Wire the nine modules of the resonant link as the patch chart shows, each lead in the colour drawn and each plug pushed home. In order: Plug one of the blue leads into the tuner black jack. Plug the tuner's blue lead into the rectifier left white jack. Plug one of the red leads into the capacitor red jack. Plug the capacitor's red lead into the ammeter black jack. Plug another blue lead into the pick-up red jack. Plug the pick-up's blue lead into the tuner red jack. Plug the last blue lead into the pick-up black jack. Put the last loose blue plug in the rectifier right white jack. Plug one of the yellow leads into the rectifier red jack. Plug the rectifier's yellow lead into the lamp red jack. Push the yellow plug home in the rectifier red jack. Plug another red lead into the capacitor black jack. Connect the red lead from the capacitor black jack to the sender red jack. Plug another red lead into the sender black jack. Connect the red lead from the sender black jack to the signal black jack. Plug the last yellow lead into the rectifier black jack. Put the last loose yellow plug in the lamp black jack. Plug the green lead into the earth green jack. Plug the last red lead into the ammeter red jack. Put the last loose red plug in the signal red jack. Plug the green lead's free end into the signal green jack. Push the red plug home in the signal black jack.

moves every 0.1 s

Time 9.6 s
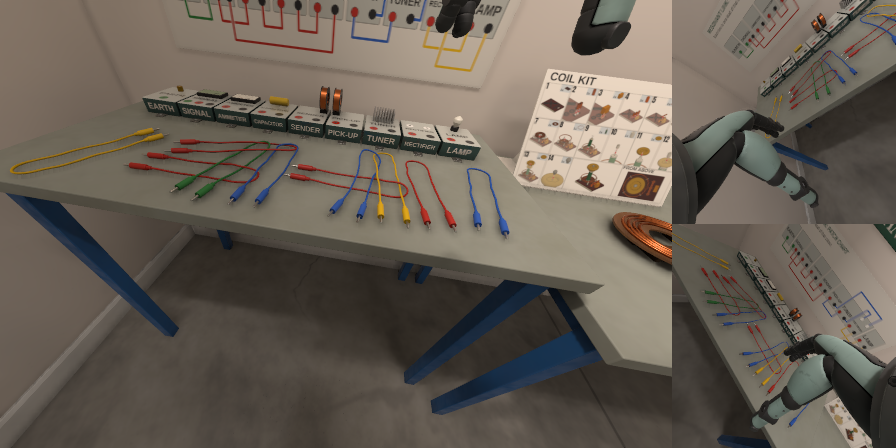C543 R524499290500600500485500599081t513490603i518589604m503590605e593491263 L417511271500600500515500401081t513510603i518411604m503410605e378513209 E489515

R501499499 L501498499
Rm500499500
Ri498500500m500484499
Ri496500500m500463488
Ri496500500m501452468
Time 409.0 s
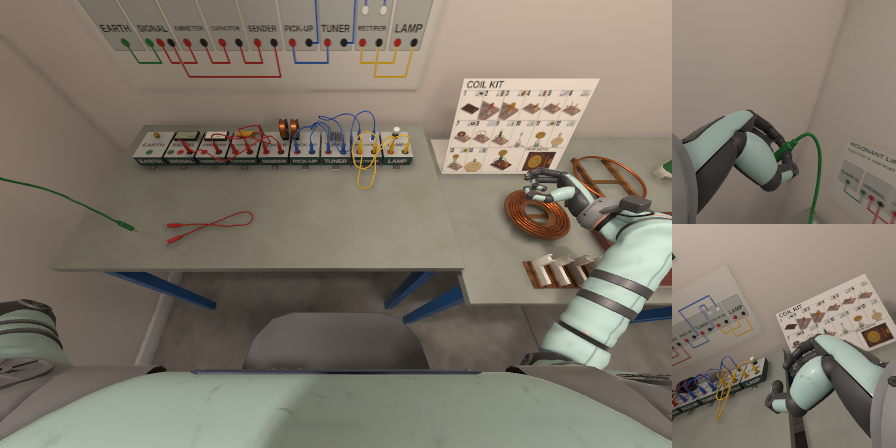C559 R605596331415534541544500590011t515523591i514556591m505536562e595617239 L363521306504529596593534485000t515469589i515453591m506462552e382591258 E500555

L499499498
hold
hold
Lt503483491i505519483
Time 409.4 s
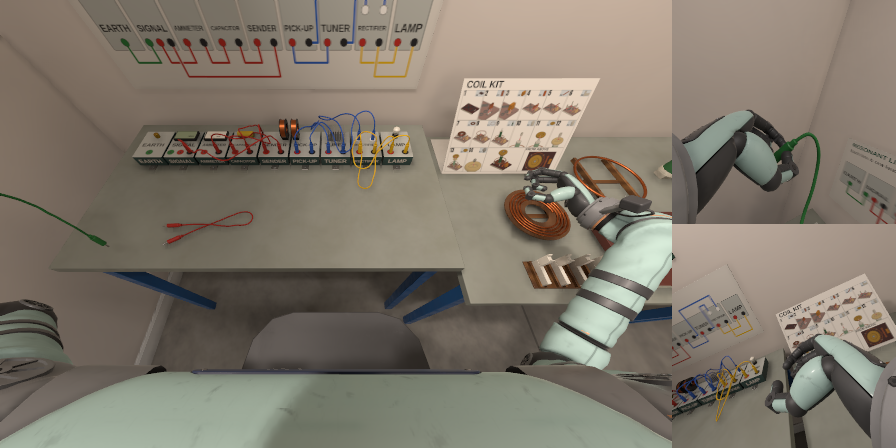C559 R605596331415534541544500590011t515523591i514556591m505536562e595617239 L363521305504529596593534486000t515469589i515453591m506462552e382591258 E500555

hold
hold
B502501500
B510507500
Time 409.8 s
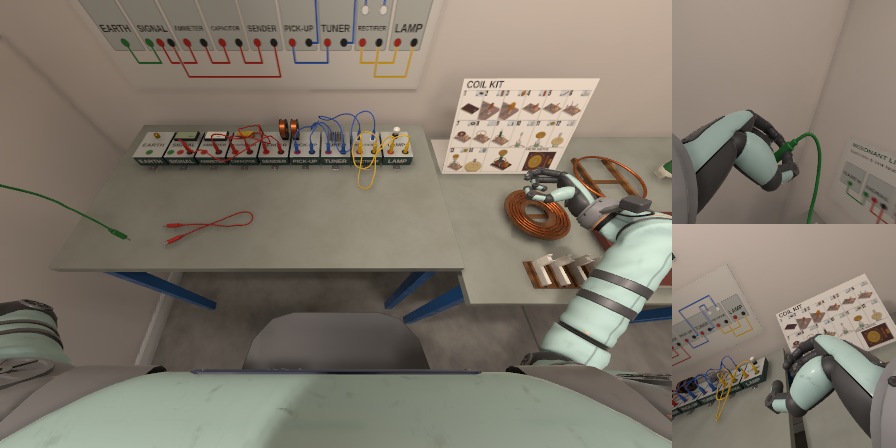C559 R605596331415534541544500590011t515523591i514556591m505536562e595617239 L363521305504529596593534486000t515470589i516453591m506462552e382591259 E500555

B522516500
B533524500
B541529500
B544531500
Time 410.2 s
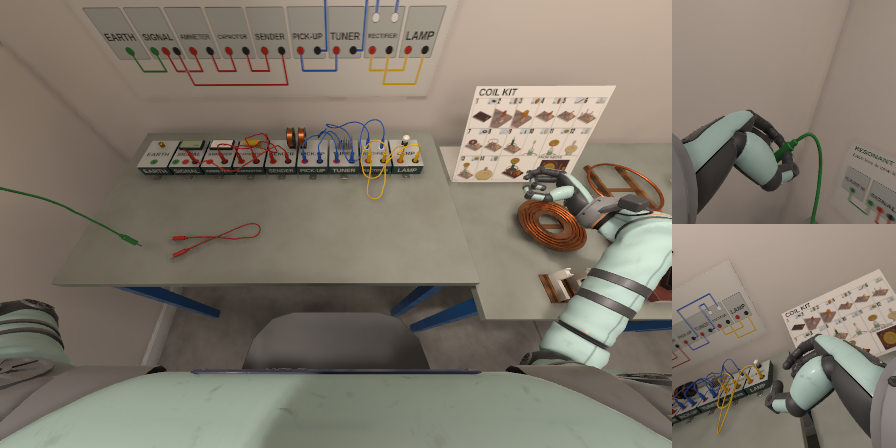C559 R604596331415534541544500590011t515523591i514556591m505536562e594617240 L363521306504529596593534486000t515470589i516453591m506462552e382591260 E500555

B543530500
B536526500
B526519500
B514510500
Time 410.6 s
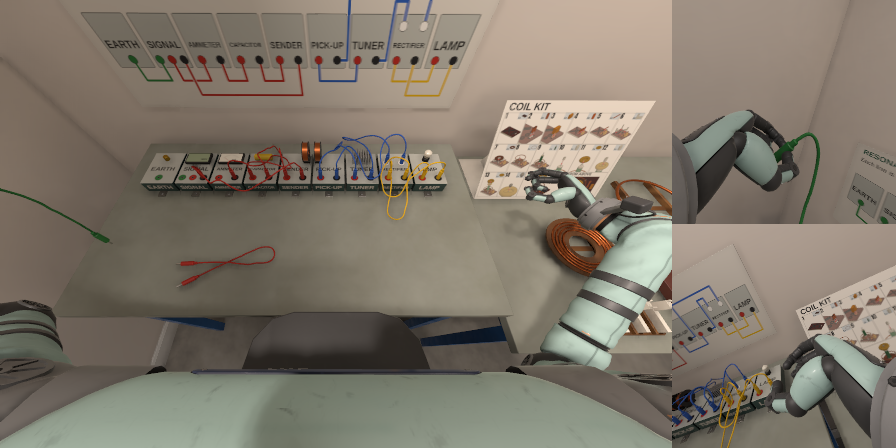C560 R606596329415535541544501590011t515523591i514556591m505536562e596617236 L363522305504529596593533486000t515470589i516453591m506462552e384590256 E500555

hold
hold
hold
hold
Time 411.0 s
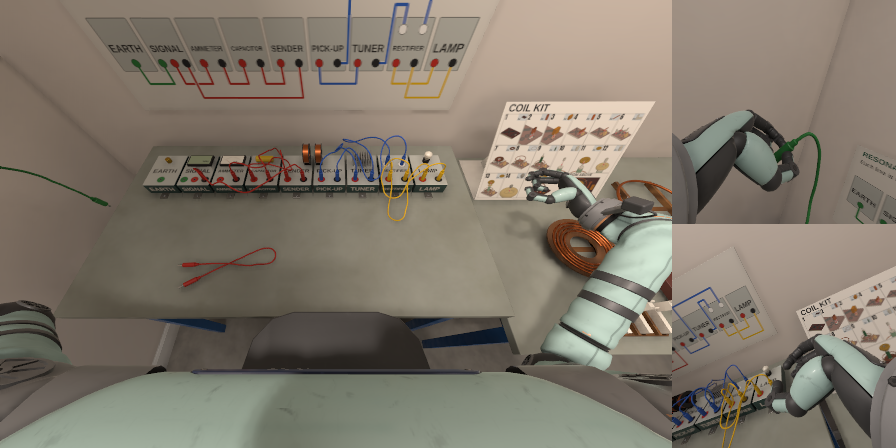C559 R605596330415534541544500590011t515523591i514556591m505536562e594617239 L363520305504529596593534486000t515470589i516453591m506462552e381591259 E500555

hold
hold
hold
hold
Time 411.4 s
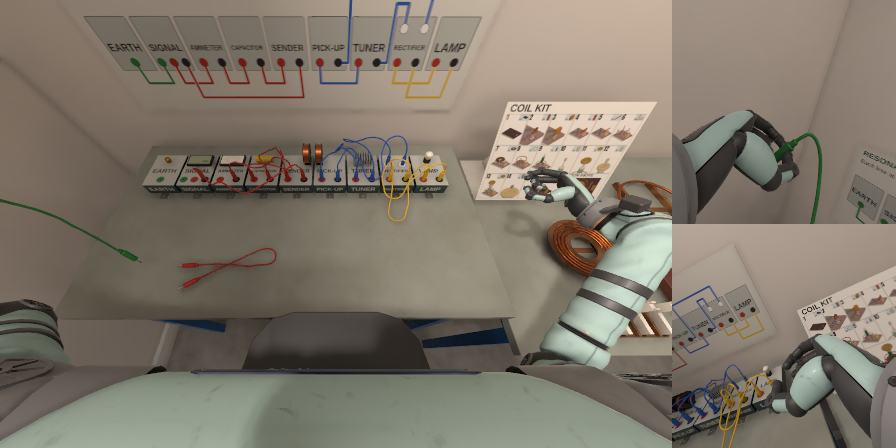C559 R605596330415534541543500590011t515523591i514556591m505536562e595617238 L363521305504529596593534486000t515470589i516453591m506462552e383591258 E500555

hold
hold
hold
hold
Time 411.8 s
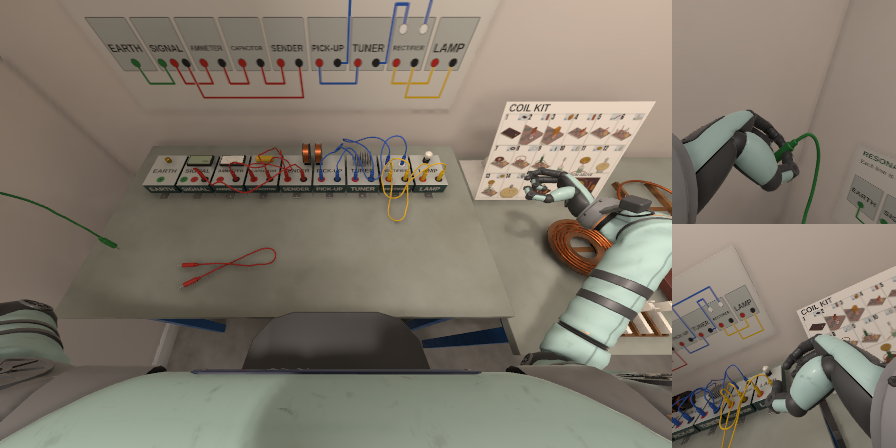C559 R605596331415534541544500590011t515523591i514556591m505536562e595617239 L363521305504529596593534486000t515470589i516453591m506462552e382591258 E500555

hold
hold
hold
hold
